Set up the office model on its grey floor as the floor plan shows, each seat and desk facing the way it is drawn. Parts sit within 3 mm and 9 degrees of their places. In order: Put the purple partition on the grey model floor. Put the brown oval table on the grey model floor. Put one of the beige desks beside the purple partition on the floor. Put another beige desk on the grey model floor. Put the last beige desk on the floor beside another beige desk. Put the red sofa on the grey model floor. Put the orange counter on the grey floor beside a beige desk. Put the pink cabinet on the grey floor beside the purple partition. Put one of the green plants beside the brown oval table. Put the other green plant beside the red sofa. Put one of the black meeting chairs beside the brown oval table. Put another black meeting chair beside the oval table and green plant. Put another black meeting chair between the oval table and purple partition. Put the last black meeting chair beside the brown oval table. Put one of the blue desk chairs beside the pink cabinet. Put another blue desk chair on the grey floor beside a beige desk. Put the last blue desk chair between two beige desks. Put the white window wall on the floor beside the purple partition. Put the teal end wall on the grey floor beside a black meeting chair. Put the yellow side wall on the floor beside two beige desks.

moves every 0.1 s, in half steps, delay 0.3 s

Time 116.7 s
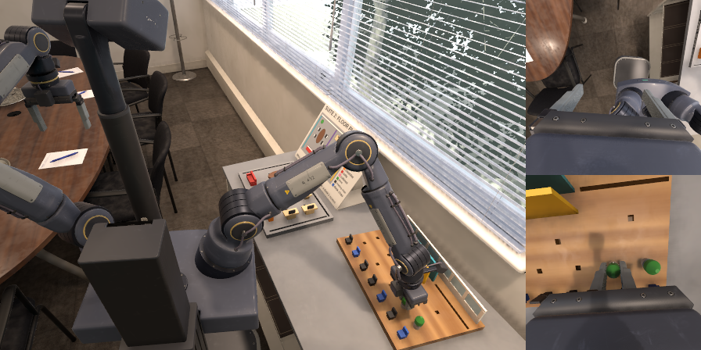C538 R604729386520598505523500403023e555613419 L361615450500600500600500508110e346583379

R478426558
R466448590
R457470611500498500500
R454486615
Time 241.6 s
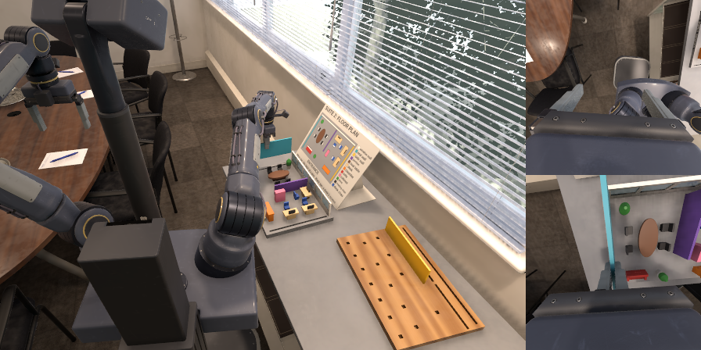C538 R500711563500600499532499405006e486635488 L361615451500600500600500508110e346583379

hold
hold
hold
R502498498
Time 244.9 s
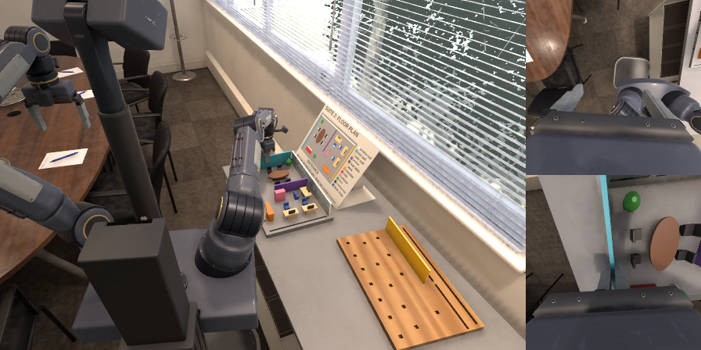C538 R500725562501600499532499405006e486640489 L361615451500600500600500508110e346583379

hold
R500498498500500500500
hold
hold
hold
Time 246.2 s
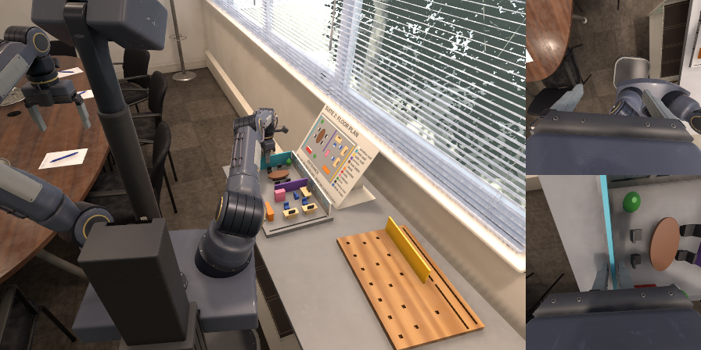C538 R500724562500600500532500405018e486640489 L361615451500600500600500508110e346583379

R547444448500496500500
R571470421500492500500e517414466
R581488410500484500500
R585496407500476500500
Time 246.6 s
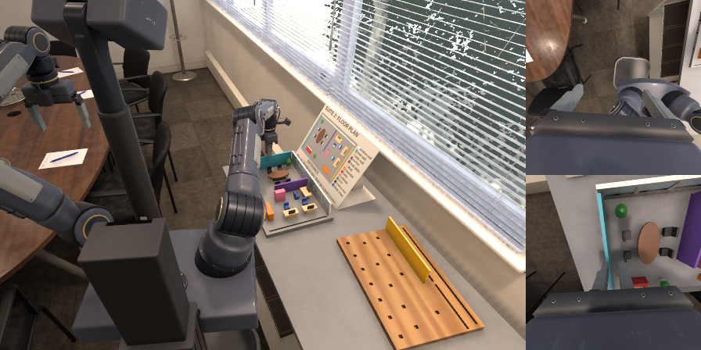C538 R506711557500600500533500406018e488625485 L361615451500600500600500508110e346583379

R583500406498468500500
R585500407498464500500
R585498409500462500500
R581498410500464500500
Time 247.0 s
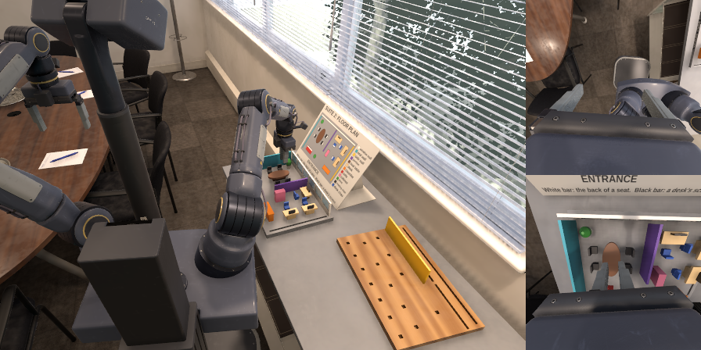C538 R524710537500600500549500413018e495610476 L361615451500600500600500508110e346583379

R581498408498464500500
R585498407498464500500
R583498410500464500500
R585498407500462500500
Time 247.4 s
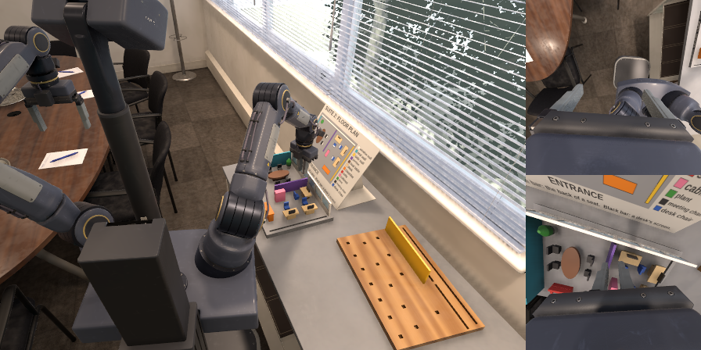C538 R542710517500600500571500430018e508602466 L361615451500600500600500508110e346583379

R581498412500462500500
R581498410500464500500
R583498408500464500500
R583498408500462500500
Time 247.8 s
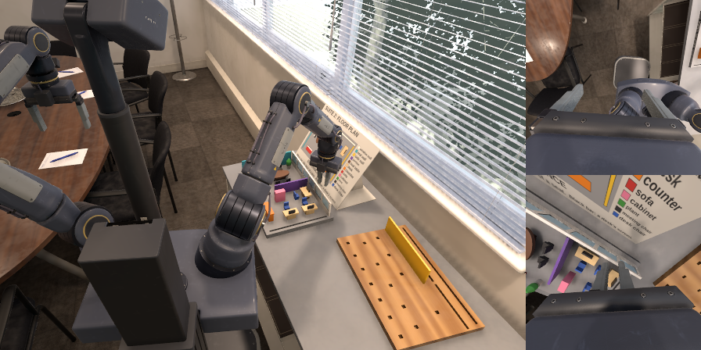C538 R558710500500600500586500449018e518599458 L361615451500600500600500508110e346583379

R583498408500462498500
R583498408500464498500
R581498410500464500500
R583500406500462500500
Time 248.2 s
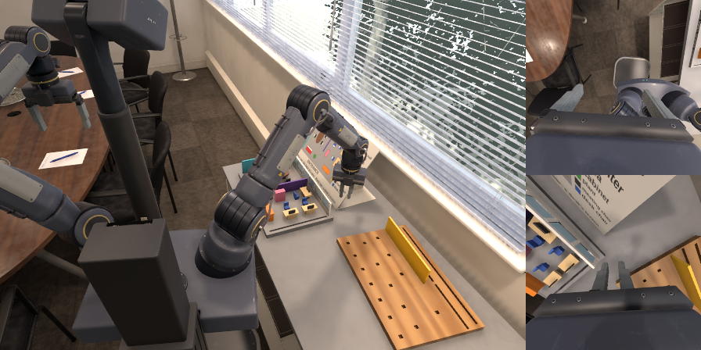C538 R579710478500600500598500478018e531598445 L361615451500600500600500508110e346583379

R583500408500462500500
R583498410500466500500
R581498412500472498500
R579500412500478498500
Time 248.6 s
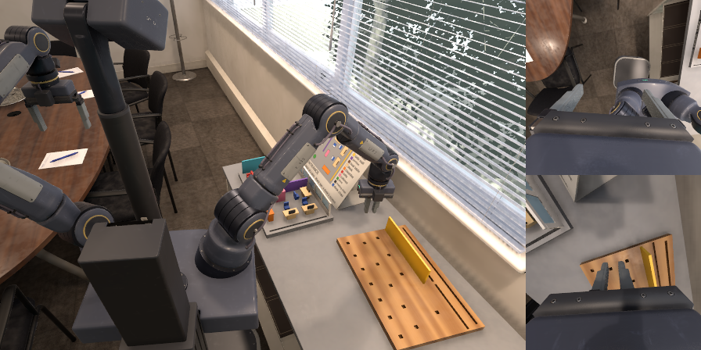C538 R595710461500600500600500502018e538601438 L361615451500600500600500508110e346583379

R572506419500486500500
R560512433500494500500
R536520460
R512522484
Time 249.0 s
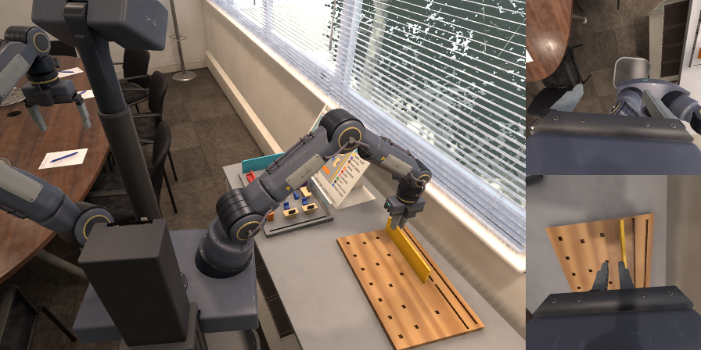C538 R614711440499600500598500522018e550609428 L361615451500600500600500508110e346583379

R501514496
hold
hold
R498498500
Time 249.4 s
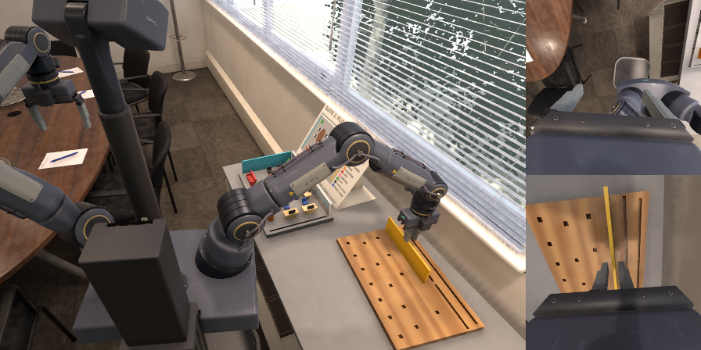C538 R619715434500600500597500523018e554614426 L361615451500600500600500508110e346583379

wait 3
R496498501
hold
hold
R498498498
hold
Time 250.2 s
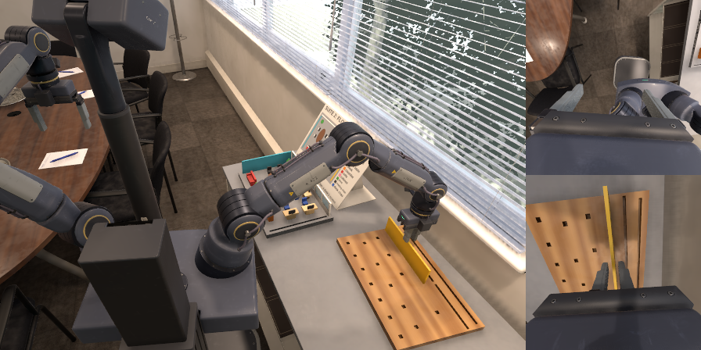C538 R619715435500600500597500523018e554614427 L361615451500600500600500508110e346583379

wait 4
R498510500
R500524498
R500536498
R500536500
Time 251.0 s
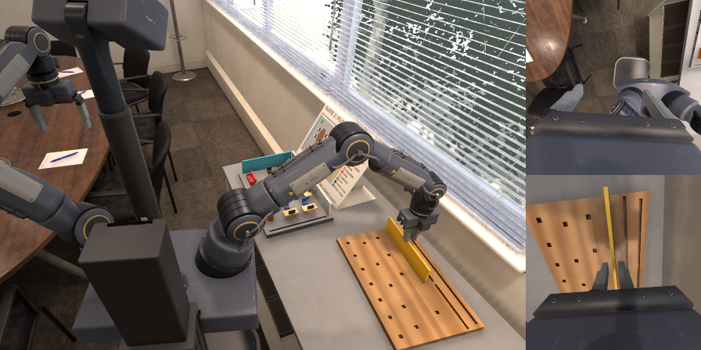C538 R619715435500600500597500523018e554614426 L361615451500600500600500508110e346583379

R498530500
R498518500
R498508500
hold
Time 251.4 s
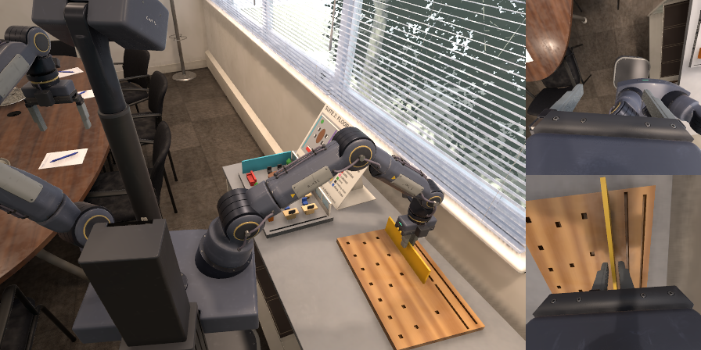C538 R619724434500600500597500523018e556619427 L361615451500600500600500508110e346583379

hold
R498498498500498500482
hold
hold
hold
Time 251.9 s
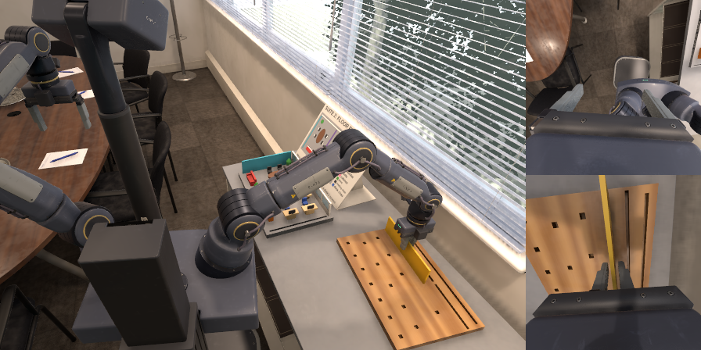C538 R619725435500600500597500523018e557620427 L361615451500600500600500508110e346583379

hold
hold
hold
R498496500
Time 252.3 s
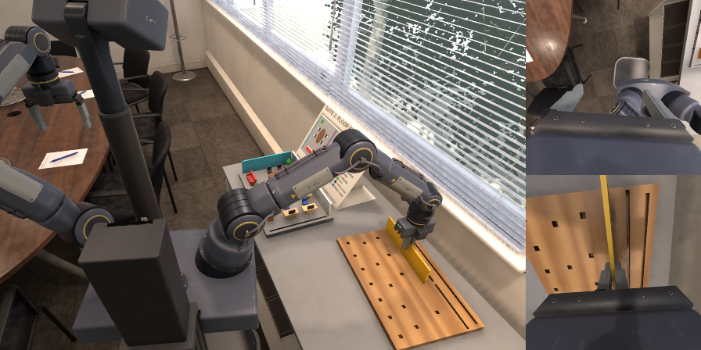C538 R619725434500600500597500524006e557620427 L361615451500600500600500508110e346583379

R498492500
R498480500
R498464500
R498438500e481466504
R498412500
R496392499
R487388504500502500500
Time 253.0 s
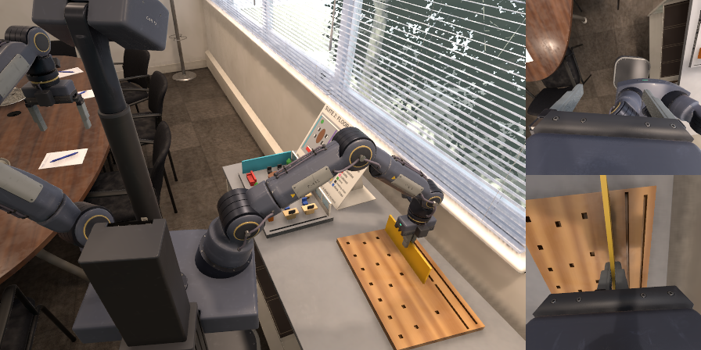C538 R619720435500600500597500524006e554615427 L361615451500600500600500508110e346583379

R454422528500508500500
R418462551500516500500
R401486563500536500500
R396494565500554500500
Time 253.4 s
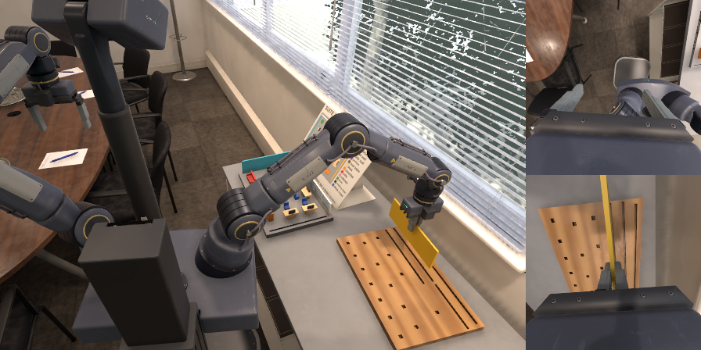C538 R617698436500600500598500522006e546603426 L361615450500600500600500509110e346582379

R393498560500564502500
R393498556500568502500
R392498554500570500500
R390498552500568500500
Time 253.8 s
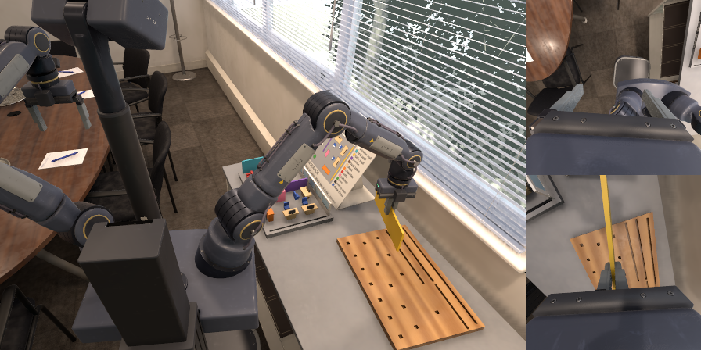C538 R596695450501600500600499492006e532591429 L361615451500600500600500508110e346582379

R387498545500568500500
R386498539500568502500
R385498533502570502500
R383498529502566500500
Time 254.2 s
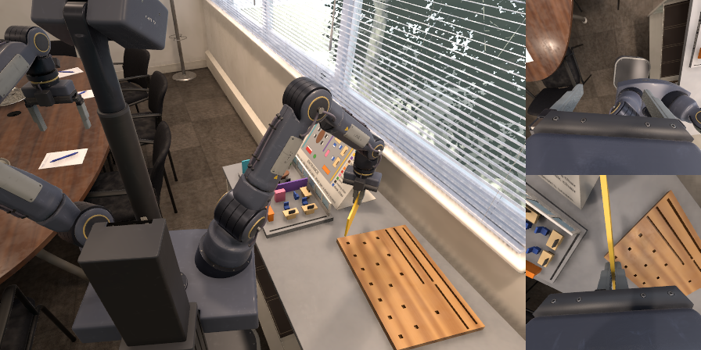C538 R572695462501600500583499444006e521584429 L361615451500600500600500508110e346582379

R383500527500554500500
R388508525500542500500
R417546517500524502500
R454582510
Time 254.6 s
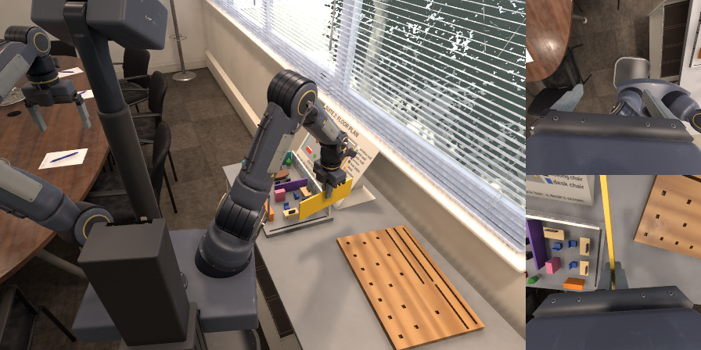C538 R546695469501600500546500411006e514579425 L361615451500600500600500508110e346582379

R481594504
R496584499
R500562498
R500536498
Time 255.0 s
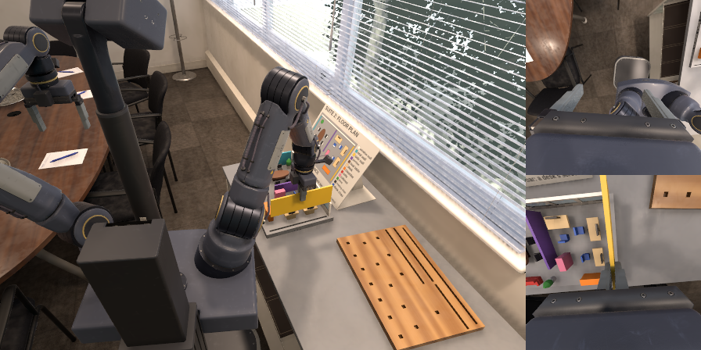C538 R531708472500600499533499405006e513583438 L361615451500600500600500508110e346582379

R500516498
hold
hold
hold
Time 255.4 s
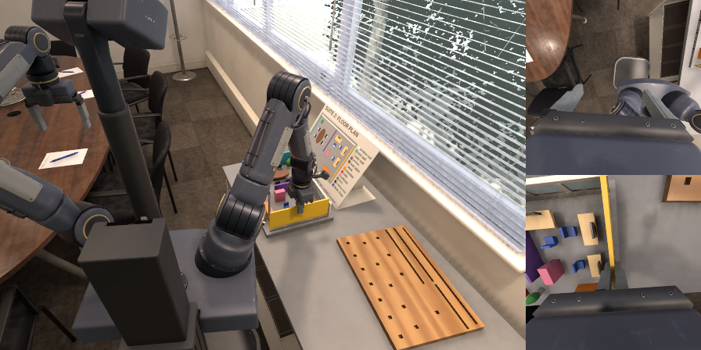C538 R531720472500600500533500405006e516589446 L361615451500600500600500508110e346582379

hold
hold
R500498498
hold
hold
R500498498
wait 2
R500500498500502502500
R500504498499502504500
R500508498499500504500
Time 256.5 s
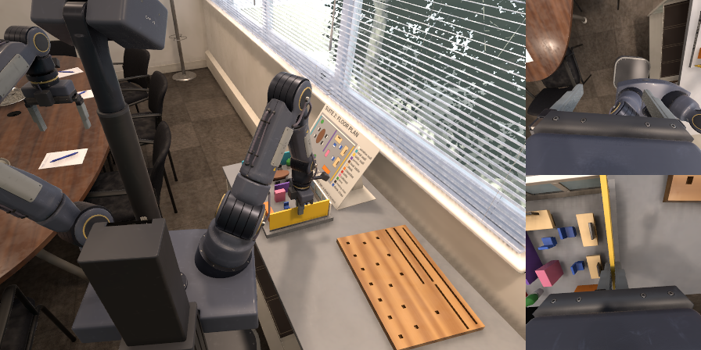C538 R531720472500600500533500405006e516589446 L361615451500600500600500508110e346582379

R502508498499500504500
R504504499
R506502499
R504502499500500498500
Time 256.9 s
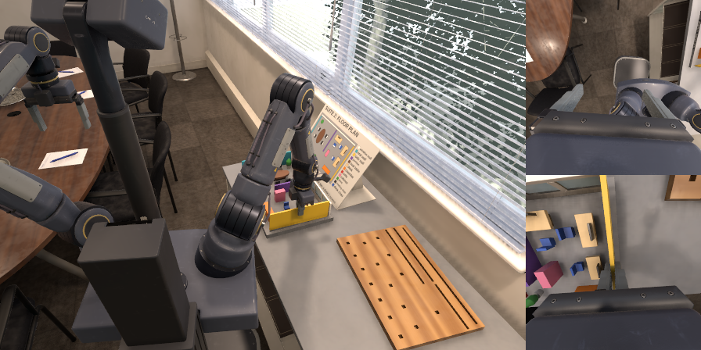C538 R531722472497600499532500405006e518591447 L361615451500600500600500508110e346582379

R504504501501500496500
R502508500501502494500
R502512498
R500512498503500496500
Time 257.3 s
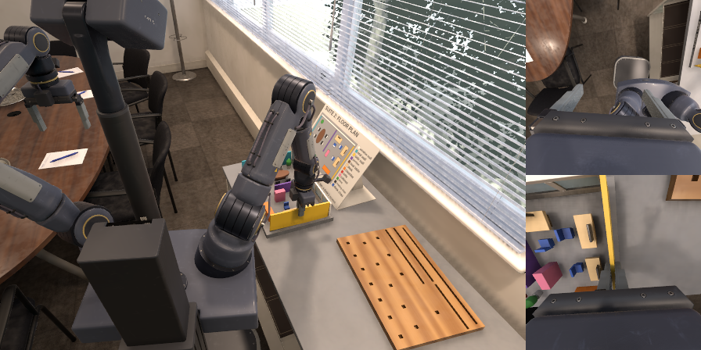C538 R532722472497600499532500405006e519591448 L361615451500600500600500509110e346582379

R500508498
R500504498
hold
hold
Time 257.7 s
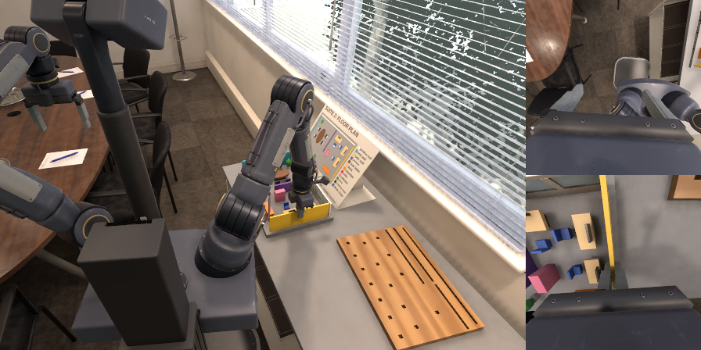C538 R531725472500600500532500405006e518592450 L361615451500600500600500508110e346582379

R500500498500500500512
hold
hold
hold
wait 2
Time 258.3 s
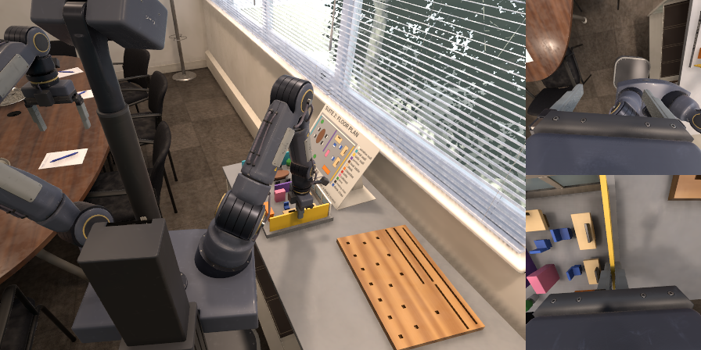C538 R531725472500600500532500405006e518592450 L361615451500600500600500508110e346582379

hold
hold
R500482498500500500508
R500460498
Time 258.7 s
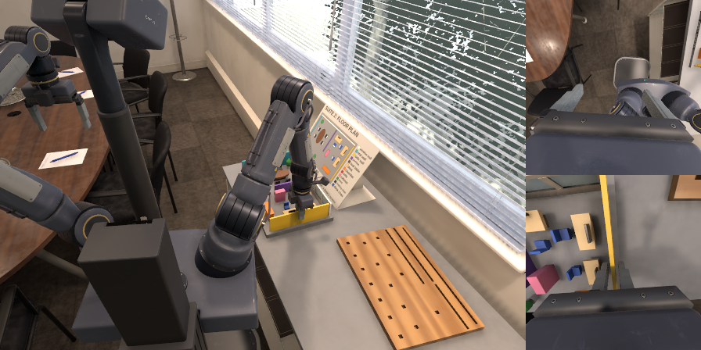C538 R531725472500600500532500405018e518592450 L361615451500600500600500508110e346582379

R498434498
R499414496
R497398492
R494398485
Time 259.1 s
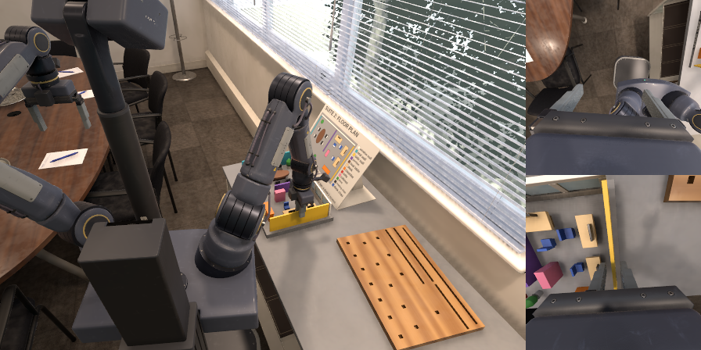C538 R531717472500600500532500405026e515587444 L361615451500600500600500508110e346582379

R491408477
R490426472
R489448474
R493470481
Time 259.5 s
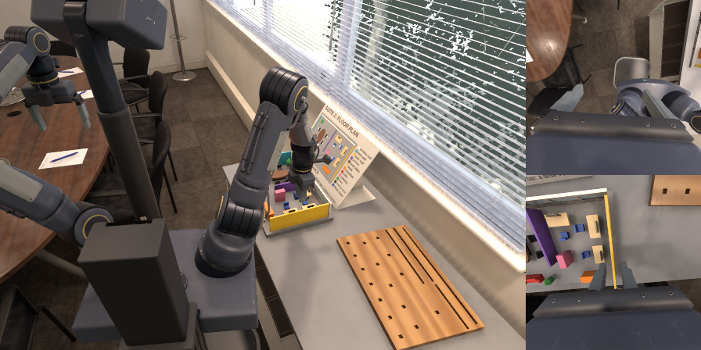C538 R530696470500600501532501405026e511578422 L361615451500600500600500508110e346582379

R497486490
hold
R498500500
hold
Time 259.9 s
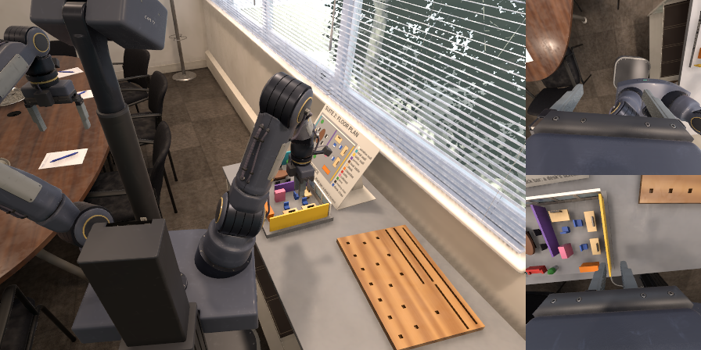C538 R529688466500600500532500405026e512576410 L361615451500600500600500508110e346582379

hold
hold
hold
hold
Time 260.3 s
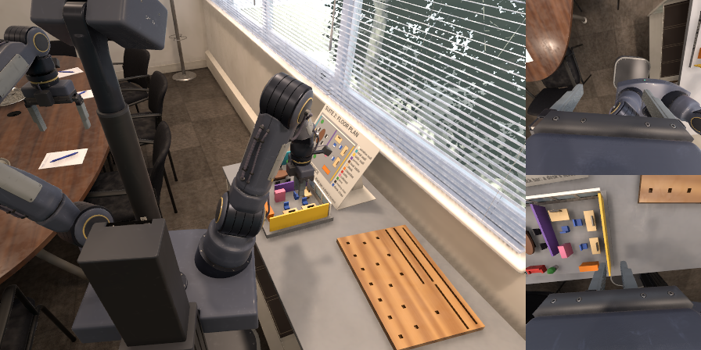C538 R528688466500600500532500405026e512576410 L361615451500600500600500508110e346582379

hold
hold
hold
hold
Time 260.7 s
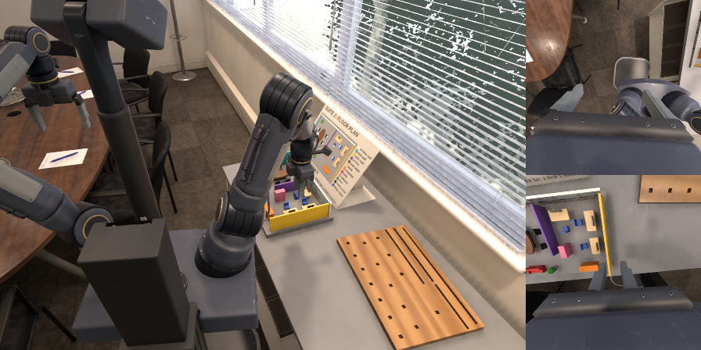C538 R528688466500600500532500405026e512576410 L361615451500600500600500508110e346582379

hold
hold
hold
hold
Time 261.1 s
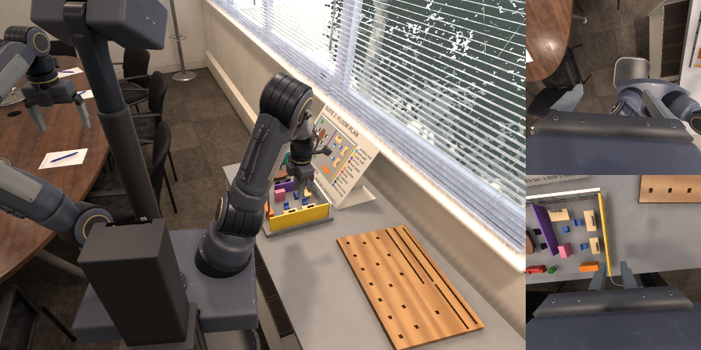C538 R528688466500600500532500405026e512576410 L361615451500600500600500508110e346582379

done
